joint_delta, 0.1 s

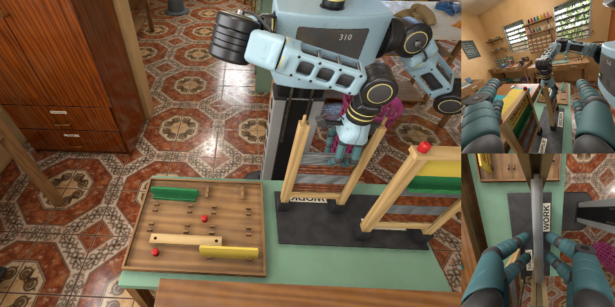R joints 112 12 -105 98 -70 82 82, 397 10 1039, -2 -8 -100, -100 1 2, 22, tips 18 -19 131, 19 19 131, -19 19 131, -19 -19 131. L joints 7 45 56 118 -45 96 -128, 315 324 1295, 35 -93 -7, -92 -33 -22, 112, tips 19 66 131, 19 -66 131, -19 -66 131, -19 66 131. Torso joints 731. Base. Camera 890 -250 1556, -69 -2 -73, -4 100 1

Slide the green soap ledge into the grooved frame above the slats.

R516501517492518521494501t500500500i500500500m500500500r500500500 B500500500
